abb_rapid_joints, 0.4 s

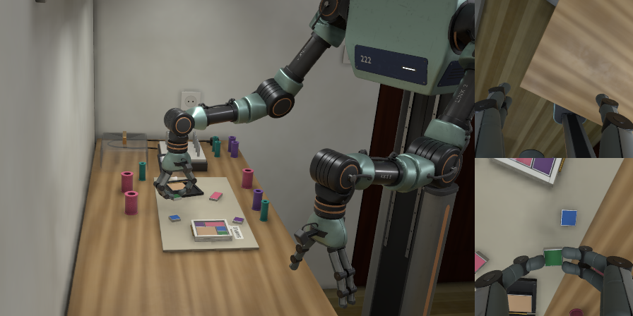R joints 15 23 68 22 -84 -7, 486 -422 57, 0 0 -100, 100 -3 1, 22, tips 0 -21 130, 12 18 131, -12 18 131. L joints 24 0 78 0 -101 90, 544 237 144, 0 0 -100, 0 -100 0, 126, tips 0 75 145, 12 -74 147, -12 -74 147. Torso joints 879. Base. Camera 1273 877 717, -58 -75 -33, -80 59 7
T_ROB_R: MoveAbsJ [15.2,23.0,67.5,22.1,-83.9,-7.1], vmax, fine, tool0;
T_ROB_R: g_MoveTo 21.6;
T_ROB_R: Set_thumb [0.0,-20.6,129.6];
T_ROB_R: Set_index [11.5,18.2,130.8];
T_ROB_R: Set_middle [-11.5,18.2,130.8];
T_ROB_L: MoveAbsJ [23.7,0.1,77.5,0.1,-101.3,90.1], vmax, fine, tool0;
T_ROB_L: g_MoveTo 126.1;
T_ROB_L: Set_thumb [0.0,75.2,145.4];
T_ROB_L: Set_index [11.5,-74.1,146.5];
T_ROB_L: Set_middle [-11.5,-74.1,146.5];
Set_torso [879.5];
Set_base [0.0,0.0,0.0];

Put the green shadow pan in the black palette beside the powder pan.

T_ROB_R: MoveAbsJ [6.5,34.9,69.3,35.2,-79.2,-3.9], vmax, fine, tool0;
T_ROB_R: g_MoveTo 7.0;
T_ROB_R: Set_thumb [0.0,-15.1,127.1];
T_ROB_R: Set_index [11.5,14.4,129.1];
T_ROB_R: Set_middle [-11.5,14.3,129.1];
T_ROB_L: MoveAbsJ [23.8,0.1,77.4,0.0,-101.2,90.1], vmax, fine, tool0;
Set_base [-0.1,0.0,0.0];
